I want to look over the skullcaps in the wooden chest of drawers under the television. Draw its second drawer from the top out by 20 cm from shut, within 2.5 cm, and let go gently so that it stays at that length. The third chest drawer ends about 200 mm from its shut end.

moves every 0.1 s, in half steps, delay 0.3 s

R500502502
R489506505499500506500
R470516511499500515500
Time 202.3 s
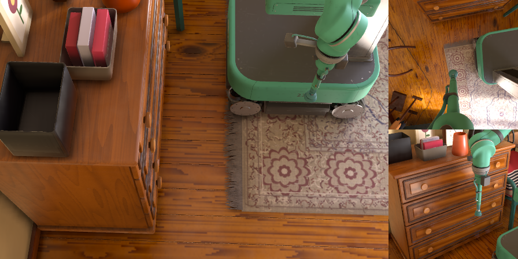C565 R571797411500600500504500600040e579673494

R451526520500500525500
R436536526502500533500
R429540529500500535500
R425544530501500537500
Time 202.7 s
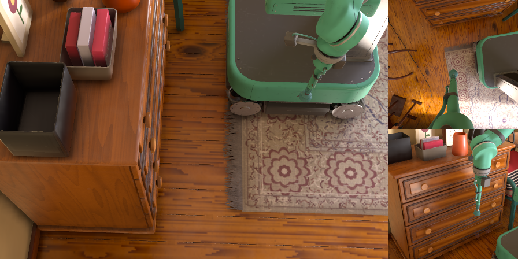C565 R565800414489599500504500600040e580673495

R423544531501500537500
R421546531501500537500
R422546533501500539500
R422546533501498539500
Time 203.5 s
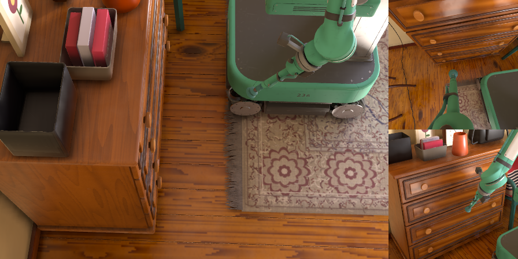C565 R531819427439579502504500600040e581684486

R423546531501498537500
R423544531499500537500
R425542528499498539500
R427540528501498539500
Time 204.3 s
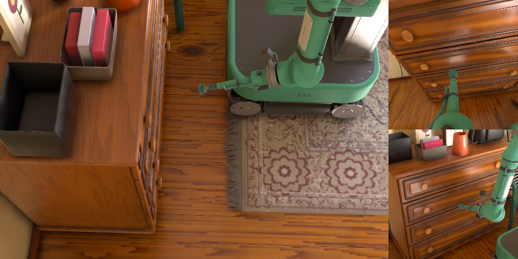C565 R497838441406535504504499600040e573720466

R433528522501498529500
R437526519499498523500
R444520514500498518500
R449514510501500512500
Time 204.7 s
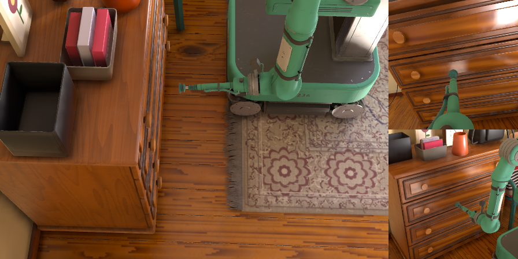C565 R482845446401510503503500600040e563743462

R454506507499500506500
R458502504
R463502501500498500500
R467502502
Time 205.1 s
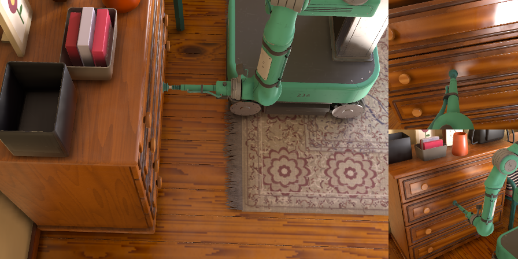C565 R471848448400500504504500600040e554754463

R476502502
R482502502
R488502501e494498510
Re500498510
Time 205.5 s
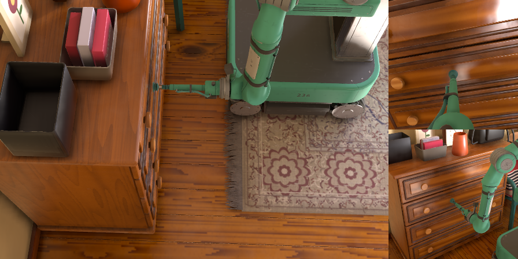C565 R464848448400500503503500600040e549755465

hold
R496500501
R496500501500500500460
hold
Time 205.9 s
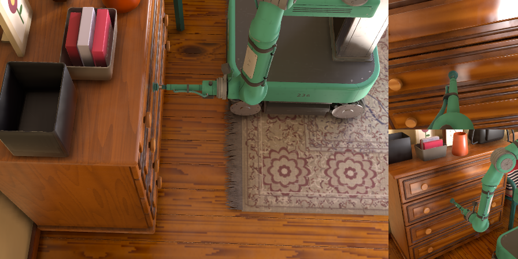C565 R463848448400500503503500600040e549755467

R498500500500502500500
hold
R500500500
R504500501
R512500499
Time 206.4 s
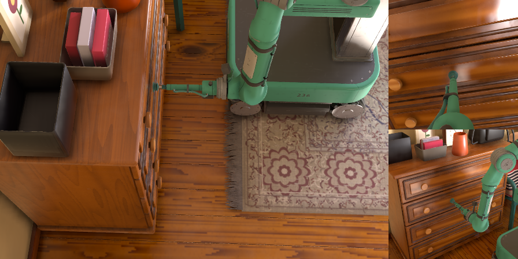C565 R463848448400500503503500600000e549755466

R525500500
R535500500
R545500499
R557500499
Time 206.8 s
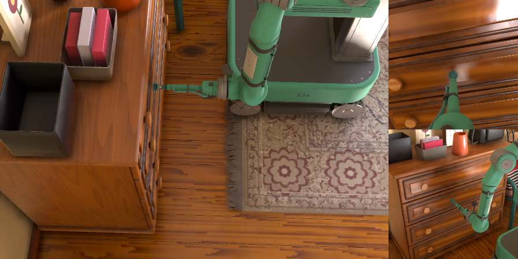C565 R464848448400500504504500600000e550755466

R571500497
R582500497
R586500498
R586500498
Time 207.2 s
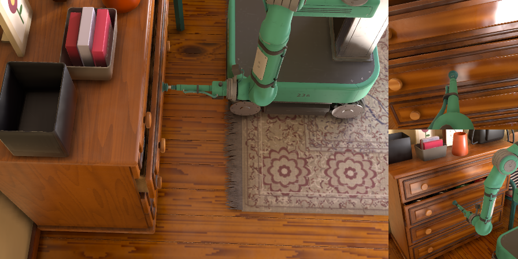C565 R474848448400500504504500600000e558754463

R586500498
R586500498
R580500497
R571500497
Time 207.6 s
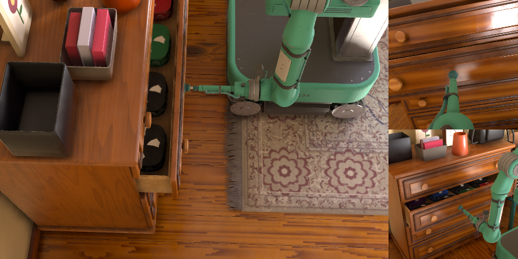C565 R491848447400500504504500600000e572754461

R559500498
R547500499
R537500499
R531500499
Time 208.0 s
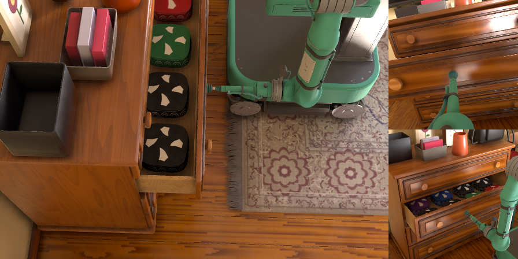C565 R507848447400500504504500600000e584754460

R523500501
R516500500
R512500499
hold
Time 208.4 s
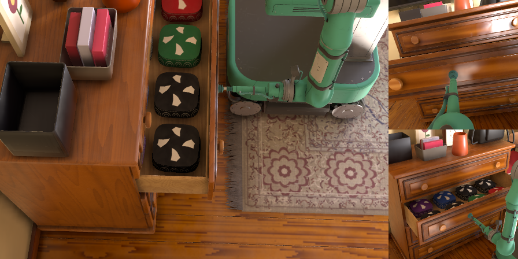C565 R514848446400500504504500600000e589754460

hold
R506500501500500500530
hold
hold
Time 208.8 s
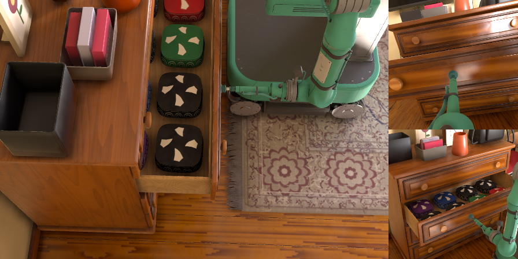C565 R515848446400500504504500600000e590754460

hold
hold
hold
R498502500
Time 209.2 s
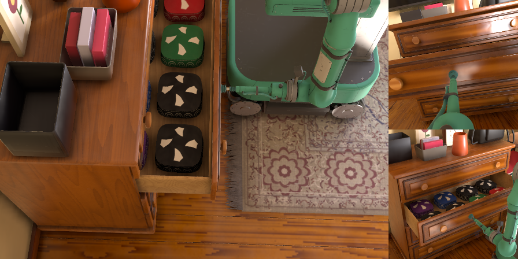C565 R515848446400500503503500600040e591754460

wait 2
R502502501499500494500
R506502501499500486500
R513500501499500480500
R520500499499502471500
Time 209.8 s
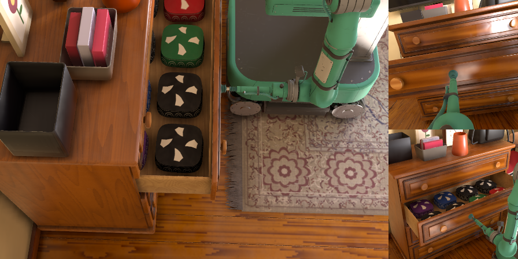C565 R516848446400502503503500600040e591753461

R527500500500502467500
R531498501498500467500
R533498500498500467500
R537498499500502467500
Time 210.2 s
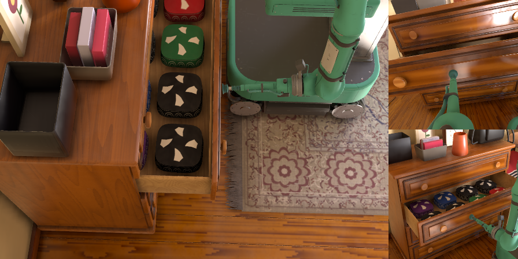C565 R520848446402521504504500600040e592738464

R539496499500502467500
R543494498498502467500
R539494499499502471500
R531496499501500477500
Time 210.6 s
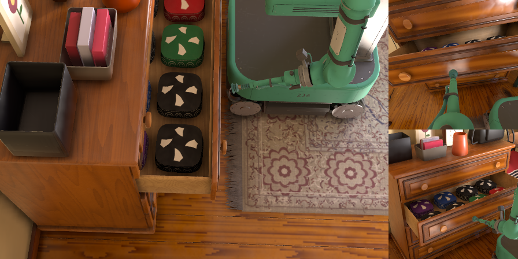C565 R528847446411545503503500600040e593721471

R518498500499500486500
hold
hold
hold
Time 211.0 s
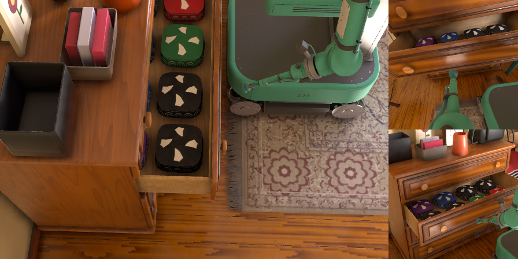C565 R535845445419559502503501600040e592711477

hold
hold
R500502502
R499504502
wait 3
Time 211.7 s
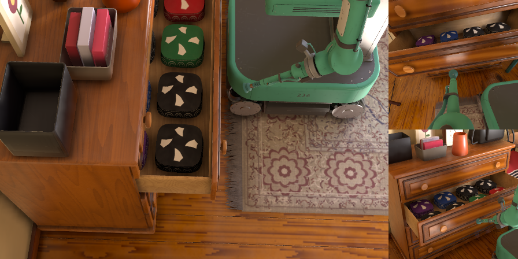C565 R536845445420559503504500600040e592711477

hold
hold
hold
hold
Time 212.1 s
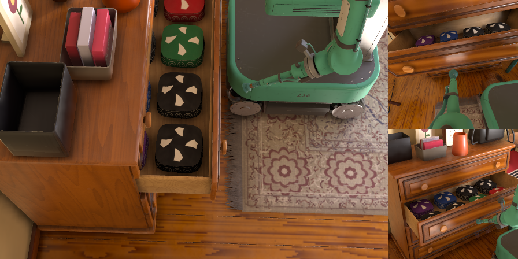C565 R535846446420559503504500600040e592711477

hold
hold
hold
hold
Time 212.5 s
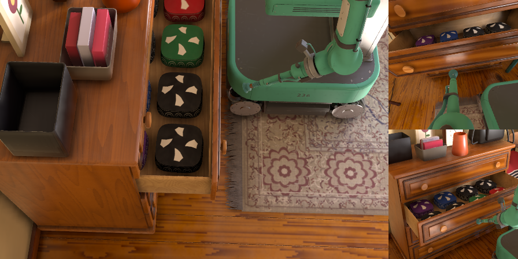C565 R535846446420559503504500600040e592711477

done
